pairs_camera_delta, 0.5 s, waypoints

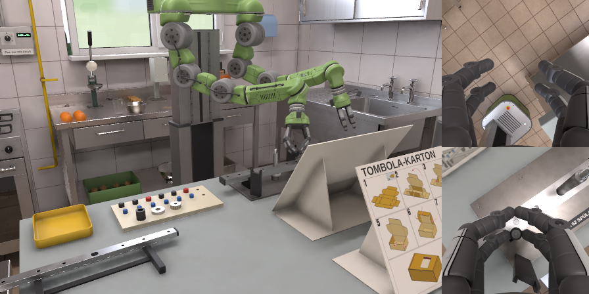R 295 12 1402, -4 98 -21, -100 -2 10, 0, tips 18 -7 146, 18 6 146, -18 16 146, -18 -15 146. L 577 -102 1641, 35 91 23, -18 30 -94, 57, tips 18 37 146, 18 -36 147, -18 -36 147, -18 37 147. Base. Camera 554, -1 -95 -31

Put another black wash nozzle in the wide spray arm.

R: position x=-1 y=+4 z=-7 rotation rx=+0.0 ry=+0.0 rz=-0.1 grip=+1 thumb thumb_x=+0 thumb_y=+2 thumb_z=-1 index index_x=+0 index_y=-3 index_z=-2 middle middle_x=+0 middle_y=-3 middle_z=-1 ring ring_x=+0 ring_y=+3 ring_z=-1 | L: position x=+1 y=+0 z=+0 grip=+1 thumb thumb_x=+0 thumb_y=+0 thumb_z=+0 index index_x=+0 index_y=+0 index_z=+0 middle middle_x=+0 middle_y=+0 middle_z=+0 ring ring_x=+0 ring_y=+0 ring_z=+0 | base forward=+0 left=+0 turn_left=+0.0
